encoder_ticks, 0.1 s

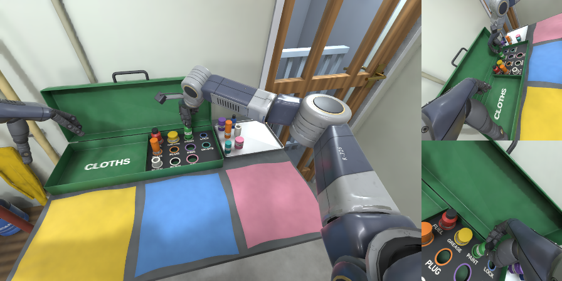R joints 15 95 -87 61 70 -66 41, 668 -41 95, 0 0 -100, 99 17 0, 11, tips 15 34 124, 24 61 125, 6 60 125, -10 43 56, -22 41 51. L joints 55 81 -42 83 88 -102 -21, 502 297 202, -1 0 -100, -71 71 0, 96, tips 15 12 123, 21 -106 124, 4 -106 125, -13 -107 122, -28 -104 102. Torso joints 512. Base. Head -12 42. Camera 116 -16 500, 72 -15 -67, -21 -98 0
2215,3133,1053,2740,2846,1300,2513,11,15,34,124,24,61,125,6,60,125,-10,43,56,-22,41,51,2678,2974,1571,2992,3049,891,1813,96,15,12,123,21,-106,124,4,-106,125,-13,-107,122,-28,-104,102,512,0,0,2048,1912,2527

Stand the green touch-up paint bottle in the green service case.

2215,3131,1052,2740,2844,1302,2514,0,17,51,118,22,53,122,6,52,122,-10,42,56,-21,41,52,2678,2974,1571,2992,3049,891,1812,96,15,12,123,21,-106,124,4,-106,125,-13,-107,122,-28,-104,102,512,0,0,2048,1912,2528
